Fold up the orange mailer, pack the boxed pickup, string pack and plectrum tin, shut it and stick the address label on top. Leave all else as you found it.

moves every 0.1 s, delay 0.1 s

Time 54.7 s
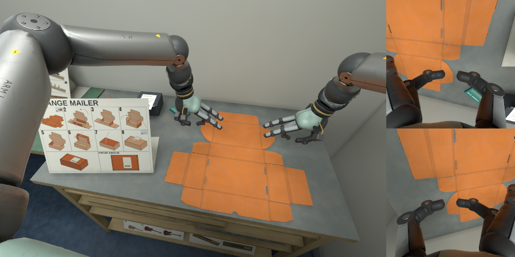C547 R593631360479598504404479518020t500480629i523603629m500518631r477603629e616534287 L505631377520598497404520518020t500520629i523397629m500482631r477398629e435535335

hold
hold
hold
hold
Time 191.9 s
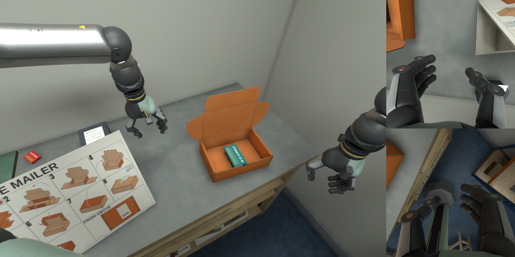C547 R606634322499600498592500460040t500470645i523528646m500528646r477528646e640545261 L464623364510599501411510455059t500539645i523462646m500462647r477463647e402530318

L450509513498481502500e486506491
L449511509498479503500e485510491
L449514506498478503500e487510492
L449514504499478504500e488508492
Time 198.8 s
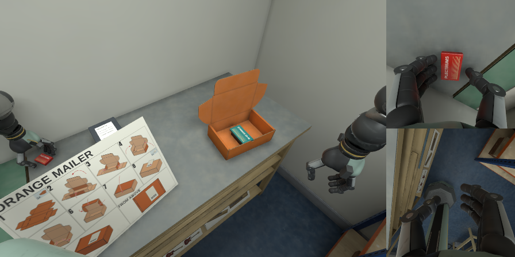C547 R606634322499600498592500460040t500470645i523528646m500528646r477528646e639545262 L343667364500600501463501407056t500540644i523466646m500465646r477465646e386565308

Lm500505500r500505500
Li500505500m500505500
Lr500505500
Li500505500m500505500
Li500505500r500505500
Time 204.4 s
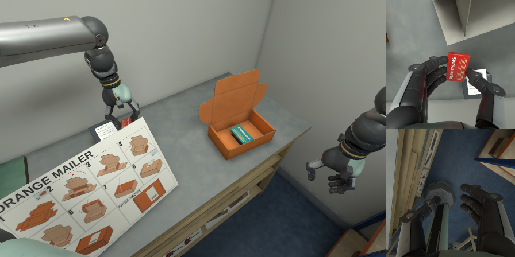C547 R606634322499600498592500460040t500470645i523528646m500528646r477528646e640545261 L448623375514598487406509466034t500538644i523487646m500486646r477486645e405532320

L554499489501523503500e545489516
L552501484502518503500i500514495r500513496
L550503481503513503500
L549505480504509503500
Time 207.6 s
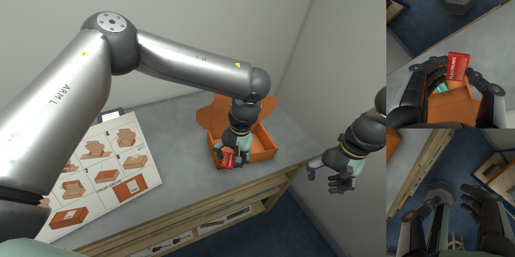C547 R606634322499600498592500460040t500470645i523528646m500528646r477528646e639545262 L538636342501600500402501521034t500538644i523487646m500486646r477485646e470534331

B524438552
B523439551
B523440551
B522443548
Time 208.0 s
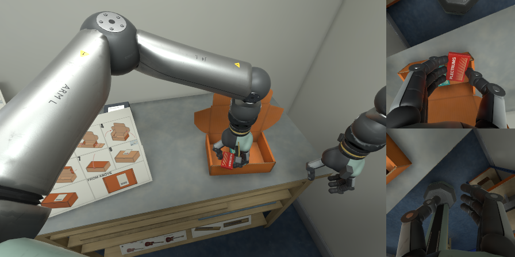C547 R606634322499600498592500461040t500470645i523528646m500528646r477528646e639545261 L538636342501600500402501521034t500538644i523487646m500486646r477485646e470534331

B520446545
B519448543
B517453539
B515459534
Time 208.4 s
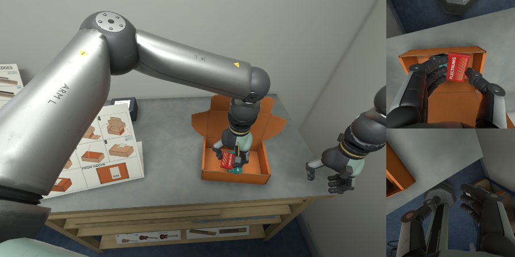C547 R605634322499600498592500461040t500470645i523528646m500528646r477528646e639545261 L537636341501600500402501521034t500538644i523487646m500486646r477485646e469534330

B513465530
B511471524
B508478518
B505485513
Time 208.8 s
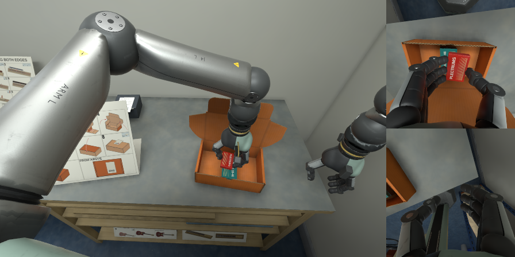C547 R605634322499600498592500460040t500470645i523528646m500528646r477528646e638545261 L537636341501600500402501521034t500538644i523487646m500486646r477485646e468533330

B502492507
hold
hold
hold
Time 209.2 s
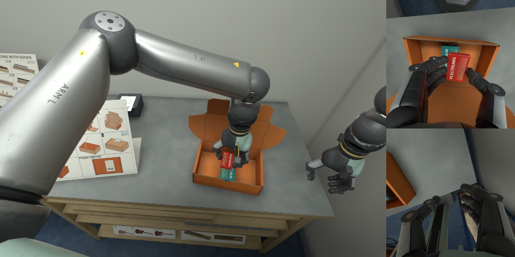C547 R605634322499600498592500461040t500470645i523528646m500528646r477528646e639545261 L537636341501600500402501521034t500538644i523487646m500486646r477485646e468533330

hold
hold
hold
hold
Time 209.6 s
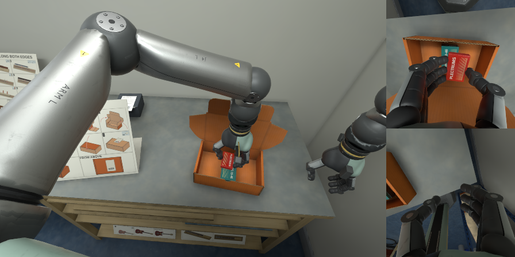C547 R606634322499600498592500460040t500470645i523528646m500528646r477528646e639545261 L538636341501600500402501521034t500538644i523487646m500486646r477485646e470534330

Lt500473494i500515493r500514494
hold
hold
L500511504
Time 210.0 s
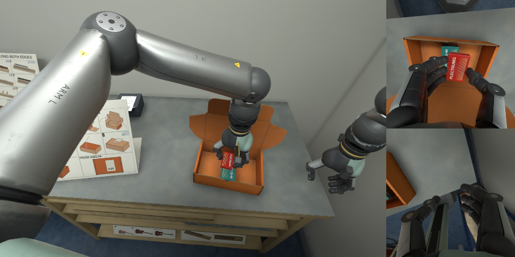C547 R606634322499600498592500460040t500470645i523528646m500528646r477528646e639545261 L538636341501600500402501521034t500538644i523488646m500486646r477486646e470534330

L501522507500499501500
L500516505
L500504502501500500500
L499499499
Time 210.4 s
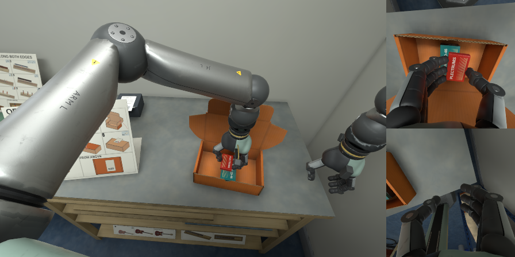C547 R606634322499600498592500460040t500470645i523528646m500528646r477528646e639545261 L538642343500600499402500521034t500539644i523488646m500487646r477486646e472538330

L498499498
L499501499
L504514498
L509528497
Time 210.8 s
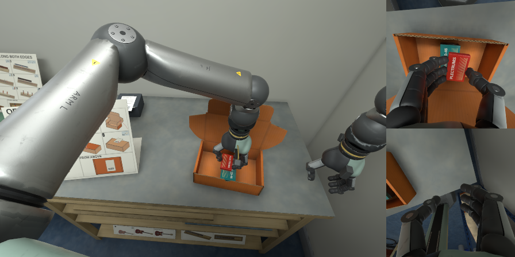C547 R606634322499600498592500461040t500470645i523528646m500528646r477528646e639545261 L538642344500600500402500521034t500539644i523488646m500487646r477486646e472538331

L507531497
L502526499
L498519499
L497513499t500479496i500511496m500510497r500511496
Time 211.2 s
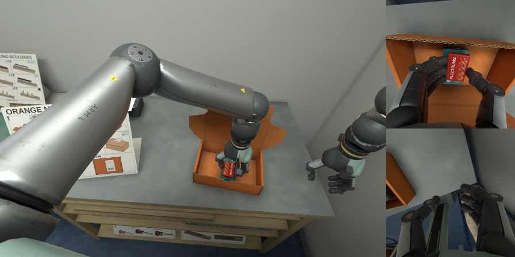C547 R606634322499600498592500460040t500470645i523528646m500528646r477528646e639545261 L541655343500600500402500521034t500539644i523488646m500487646r477486646e477547330

L498505499t500493499i500504499m500503499r500504499
Lt500501500i500499500m500499500r500499500
hold
L500500499i500499500m500499500r500499500
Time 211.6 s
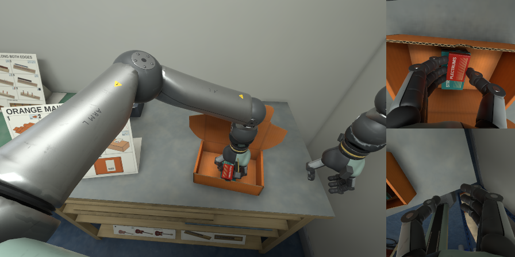C547 R606634322499600498592500461040t500470645i523528646m500528646r477528646e639545261 L541658343500600500402500521036t500540644i523487646m500486646r477485646e477549330

Lt500500499i500499500m500499500r500499500
Lt500502500i500496500m500497500r500497500
Lt500506500i500489500m500490500r500490500
Lt500507501i500484500m500484500r500484500
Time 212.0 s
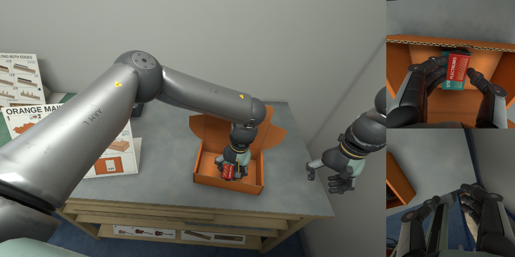C547 R606634322499600498592500460040t500470645i523528646m500528646r477528646e639545261 L541658343500600500402500521039t500542644i523486646m500485646r477484646e477549330

Lt500504501i500480500m500480500r500481500
Lt500500501i500480500m500484500
Lt500498500i500492500m500494500r500495500
Lt500497500i500499500
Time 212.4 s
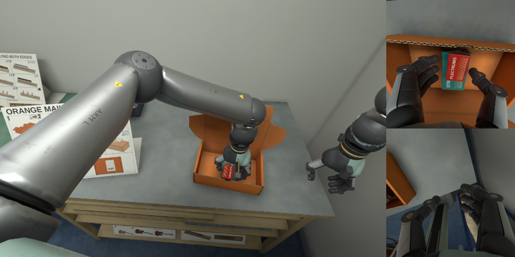C547 R606634322499600498592500460040t500470645i523528646m500528646r477528646e639545261 L541658343500600500402500521063t500547645i523466646m500466646r477466646e477549330

Lt500497499m500502500r500502500
Lt500497500i500503500
Lt500497500
Lt500497500
Lt500496500
Lt500496500
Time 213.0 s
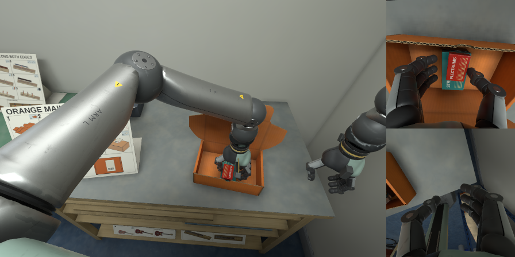C547 R606634322499600498592500460040t500470645i523528646m500528646r477528646e639545261 L541658343500600500402500521058t500542645i523466646m500466646r477466646e477549330

hold
hold
hold
Lt500499500
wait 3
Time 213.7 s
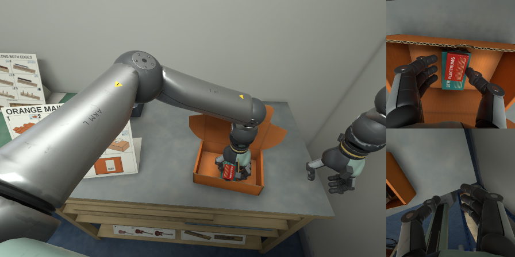C547 R606634322499600498592500460040t500470645i523528646m500528646r477528646e639545261 L541658343500600500402500521055t500539645i523466646m500466646r477466646e477549330

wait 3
L500499499
hold
Lt500499500
hold
R498497502501498500500t500498500i500502500m500502500r500502500 L498498500
R493485515505489503500t500494500i500505500m500505500r500506500e497486503 L497494500
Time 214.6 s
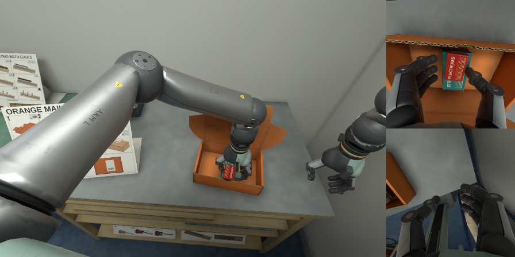C547 R606634322499600498592500460040t500470645i523528646m500528646r477528646e639545261 L542658343500600500402500521055t500538645i523466646m500466646r477466646e478549330

R487472529510479506500t500493500i500507500m500507500r500508500e496472501 L496486500t500499500
R485465535513474506500t500494500e493468502 L497470499t500498500e496479500
R485465535514474505500e494477502 L496459497500502500500t500499500i500498500m500499500r500499500e493471499
R485466535514475504500 L486464490500511499500
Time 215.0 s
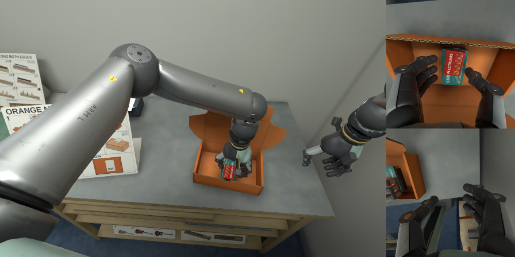C547 R601624333491599509599510487051t500465645i523534646m500534646r477534646e638535261 L541651343500600500402500521054t500538645i523466646m500466646r477466646e476544330

R485466535515474503500 L474475483501520498500
R485466536516474502500 L466483481502526498500r500499500
R484468536516476501500 L464487482502530498500
R483476532515480500500 L466488485503531498500
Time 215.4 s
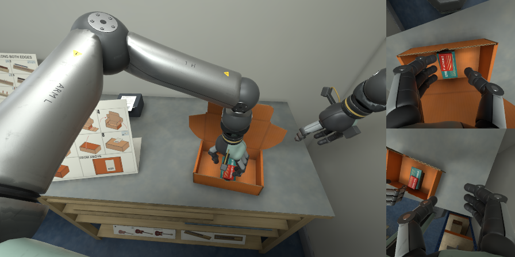C547 R595609349480595525595512529054t500463645i523535646m500535646r477536646e636530262 L532639337503600502411502546054t500537645i523465646m500465646r477465646e463533332

R483488526512485500500 L470489489503530498500e469482498
R480506519507491500500 L473489492503530499500e471482496
R479519512 L475489495504531499500e472484495
R486516505 L477489497504531499500
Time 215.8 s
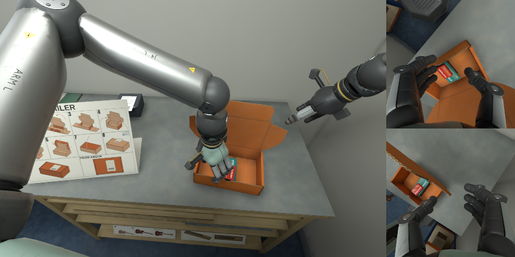C547 R588604362473589535585505552054t500463645i523535646m500535646r477536646e634530266 L519634332508600505442501582055t500537645i523464646m500465646r477465646e449525331

L478488499504531499500
L480488501505530499500
L481488503506530499500
L483489505506530499500e478489491
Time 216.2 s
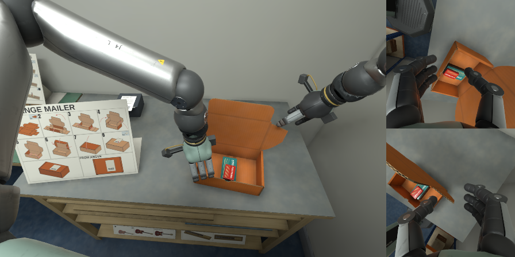C547 R584609363473589536585505552054t500463645i523535646m500535646r477536646e633532268 L510630332513599507486495599055t500537645i523464646m500465646r477465646e436520328

L485489507506530500500e480490491
L486488508507531500500e480493491
L486489508507531500500
L486488508507530500500
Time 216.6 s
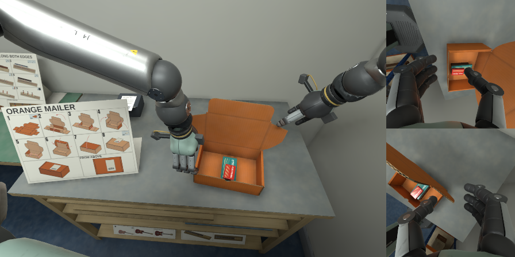C547 R584608363473589536585505552054t500463645i523535646m500535646r477536646e633532269 L503625336518598510531485594055t500537645i523464646m500465646r477465646e426515324

R499499499 L486488509508530501500e476505494
L487488510509530501500e476507494
L487489510509530501500e480502492
L488489510509530501500e480505492
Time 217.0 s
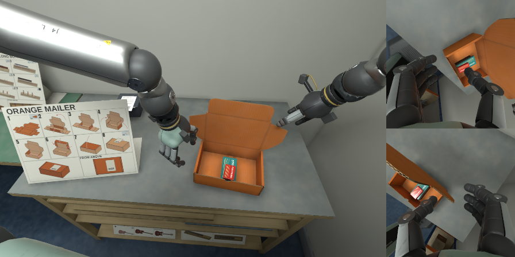C547 R585609363473589536585505552054t500463645i523535646m500535646r477536646e633532269 L497620340523597512569475568055t500537645i523464646m500465646r477465646e415516320

L489488511509529501500e479510493
L489489512510529502500
L491489514510529502500
L493488516511529502500
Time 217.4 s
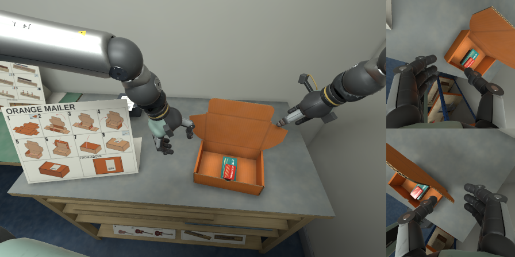C547 R585608363473589536585505552054t500463645i523535646m500535646r477536646e633532269 L493615345527595515592470526055t500537645i523464646m500465646r477465646e406518316

L495488518511529502500
L497488521511529502500e493507499
L499488523511529502500
L501489526512529502500
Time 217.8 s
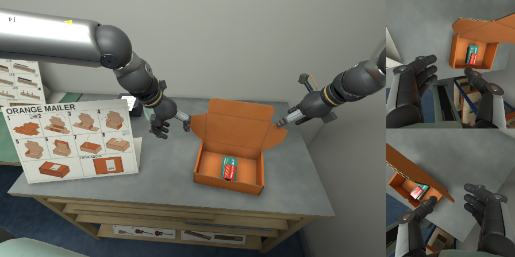C547 R585608363473589536585505552054t500463645i523535646m500535646r477536646e633532269 L491610354532593517594472479055t500537645i523464646m500465646r477465646e402519314

L503488529513528503500
L507488533513528503500
L511489535513528503500
L515495533512524502500
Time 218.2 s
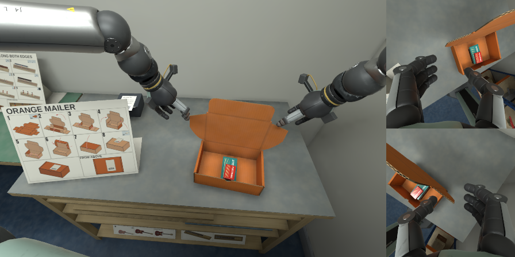C547 R585608363473589536585505552054t500463645i523535646m500535646r477536646e633532269 L492605368536591519576483437055t500537645i523464646m500465646r477465646e404518315

L518502527509518502500
L520514514505509501500e525503515
L522521505
L514515499
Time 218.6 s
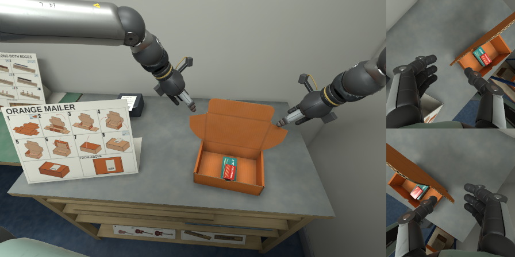C547 R585609363473589536585505552054t500463645i523535646m500535646r477536646e633532269 L500607379539590521556494417055t500537645i523464646m500465646r477465646e414518320

hold
hold
hold
R492506499 L507507497
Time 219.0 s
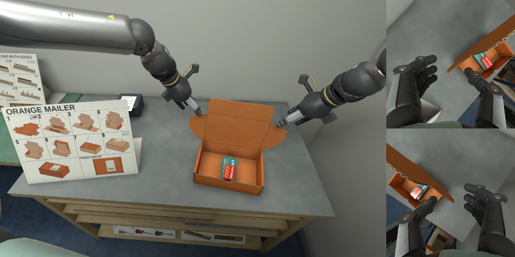C547 R584609363473589536585505552054t500463645i523535646m500535646r477536646e633532268 L504611380539589521556495418055t500537645i523464646m500465646r477465646e416520322

R486514500 L514515496
R484517502 L516517496
R485517502 L515516496
R485515501 L514516495
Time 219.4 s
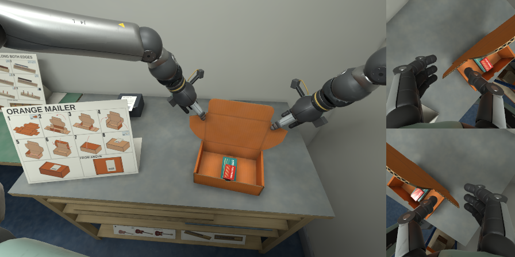C547 R580614364473589536585505552054t500463645i523535646m500535646r477536646e631534271 L508616379539589521556495418055t500537645i523464646m500465646r477465646e421522325

R486514501500501501500 L513514495500499500500
R491507500498506503500 L508507497498494498500
R497501499496512505500 L502500499495488497500
R499497499496515505500 L499498499494485496500
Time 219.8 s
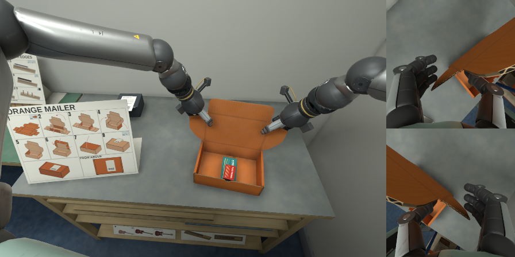C547 R574620365472589535587508549054t500463645i523535646m500535646r477536646e629537275 L514622377539589521560493420055t500537645i523464646m500465646r477465646e425526327

R500497499496516506500 L499497498494484496500
R499497497497516506500 L498497496494484496500
R499498494497516506500 L498498495495484496500
R499498493498516506500 L498498494495485496500
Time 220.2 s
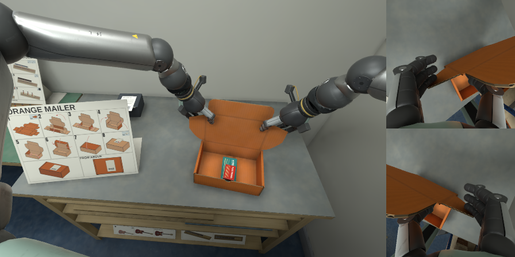C547 R574619364473589536595518526054t500463645i523535646m500535646r477536646e630539274 L514621377539589522576482437055t500537645i523464646m500465646r477464647e423527327

R499498493498516505500r500499500 L499498494496485495500
R499497494498516505500r500498500 L498498494496484495500
R498497494498516506500e502500497 L498498494495484495500r500502500
R498498494497516507500 L499498493495484495500e500501500
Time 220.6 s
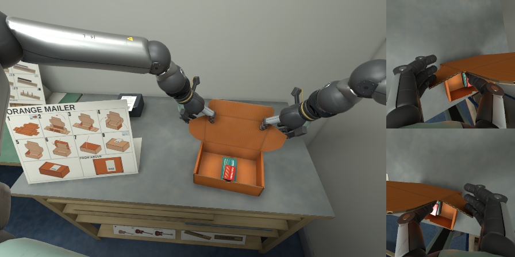C547 R574618362475588540596527503054t500463645i523535646m500535646r477537646e632541272 L513621375540588526587473458055t500538645i523464646m500465646r477463647e420529327

R497498494498516506500 L499498493496483495500r500503500
R496498495499516506500r500498500 L501498493496484495500
R494498495499517506500r500498500 L503498493496484495500
R493498495499517506500 L504498493497483495500
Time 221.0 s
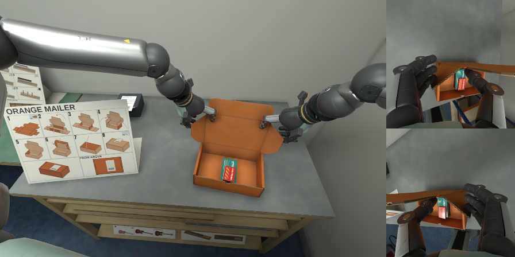C547 R573618360476587543591535479054t500463645i523535646m500535646r477536647e634541270 L513620373539587529592465482054t500537645i523464646m500465646r477464647e419530327

R492498495499516506500t500499500r500498500 L505499492497484495500
R490499495499515505500 L508499492498485495500
R486498497501515504500t500498500r500497500 L511498492499486496500r500502500
R482498499502513503500 L515498492500487496500
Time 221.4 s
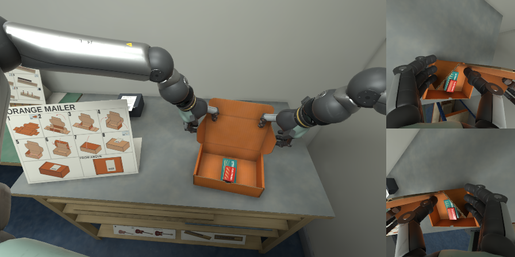C547 R570617359480586547580542458053t500464645i523535646m500535646r477536647e634543270 L515620370538586535591458505053t500536645i523464646m500465646r477464647e420531328

R480499500503511502500t500497500 L518499491502489497500t500502500
R486499499502506501500 L511499494502493498500
R495499499501502501500 L504499497t500502500
hold
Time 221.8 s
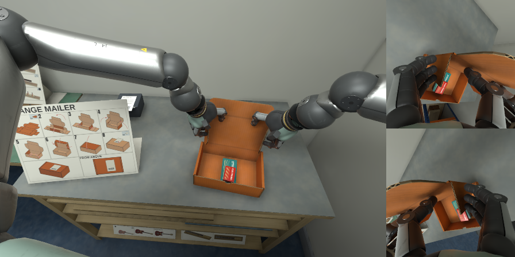C547 R564617359485584553571546447054t500463645i523535646m500535646r477536647e631543274 L521620367535584542587454519054t500537645i523464646m500465646r477464647e426531330

Rr500496499 Lr500503499
R501498498499499500500 L498498499499501500500
R513494491497495503500t500499501 L484494497496505498500
R526489484495490507500 L469489497493510496500
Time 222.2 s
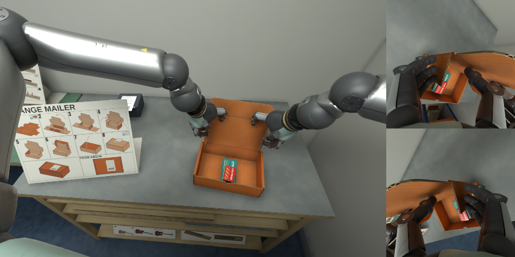C547 R564617359484584552571546447055t500462645i523535646m500535646r477536647e631543274 L521620367536584541587454519055t500537645i523464646m500465646r477464647e426531329

R532485483494489509500t500501500r500497500 L463485498491511494500r500503500
R533483488494491510500 L464483502490510493500t500499500e459503480
R532485497493493511500r500501500 L469484510489508493500r500500501
R528488507492494511500 L477488518488506493500r500498500
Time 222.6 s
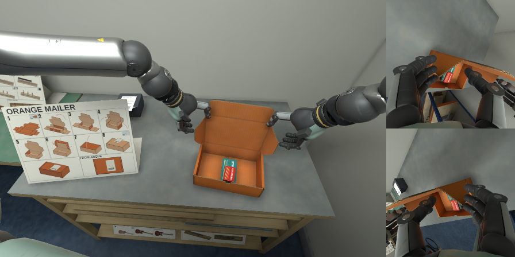C547 R577611353467585542573551454055t500462645i523535646m500535646r477533646e641544260 L507614367547584525585449512055t500537645i523464646m500465646r477467646e406533322

R521495521492495511500r500503500 L489496527488504493500r500498500
R512503529493497511500 L501503532488503493500
R502512526493500509500 L508511525490501495500
R495517517494501507500 L512517513492499497500
